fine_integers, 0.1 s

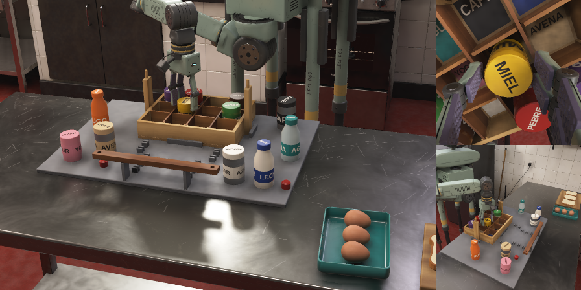R 532 -47 967, 0 0 -100, -26 -96 0, 57. Base. Camera 1924 971 1738, -74 -49 -47, -54 84 -3
53228,-4658,96712,31125,-4170,24,5691,0,0,0

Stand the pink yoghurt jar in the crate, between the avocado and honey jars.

53228,-4658,97812,31125,-4168,24,6392,-8,4,0
